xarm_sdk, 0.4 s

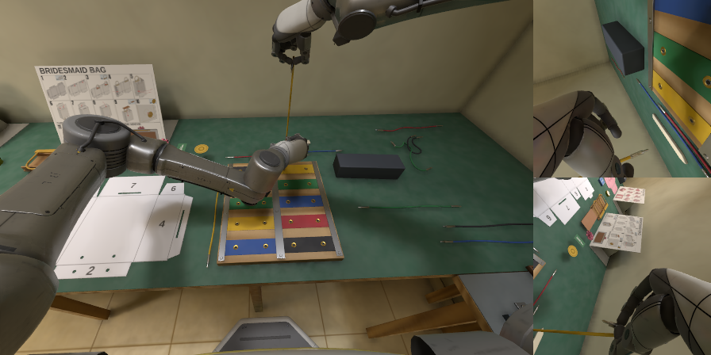R 689 -92 361, 52 -18 -83, 32 95 0, 0, tips 18 42 122, 20 58 122, 7 49 68, -11 46 60. L 652 -90 124, 92 14 -37, -15 99 0, 23, tips 15 -23 122, 17 -78 123, 7 -47 81, -11 -43 72. Base. Head -2 49. Camera 134 -4 556, 66 -3 -75, -4 -100 0
right.set_servo_cartesian([688.7, -92.3, 361.0, -179.8, 33.5, 161.4])
right.set_gripper_position(0)
right.move_thumb(18.3, 42.1, 121.8)
right.move_index(20.4, 57.8, 122.3)
right.move_middle(7.0, 48.6, 67.9)
right.move_ring(-10.7, 46.2, 60.1)
left.set_servo_cartesian([652.2, -89.8, 123.7, 179.6, 68.1, -171.8])
left.set_gripper_position(187)
left.move_thumb(15.2, -23.4, 122.1)
left.move_index(17.0, -78.1, 123.4)
left.move_middle(7.1, -46.9, 80.5)
left.move_ring(-10.7, -43.2, 71.6)
base.move(0.0, 0.0, 0.0)
head.move(-2.3, 48.6)

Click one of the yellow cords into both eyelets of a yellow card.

right.set_servo_cartesian([688.7, -92.0, 361.1, -179.8, 33.5, 161.4])
right.move_thumb(18.3, 49.0, 118.9)
right.move_index(21.5, 49.9, 117.5)
right.move_middle(6.9, 47.9, 68.1)
right.move_ring(-10.7, 45.3, 60.7)
left.set_servo_cartesian([679.0, -96.6, 114.1, 179.5, 68.1, -171.8])
left.set_gripper_position(115)
left.move_thumb(16.5, -29.8, 122.1)
left.move_index(18.2, -71.6, 123.4)
left.move_middle(7.1, -46.8, 80.4)
left.move_ring(-10.3, -43.3, 71.2)
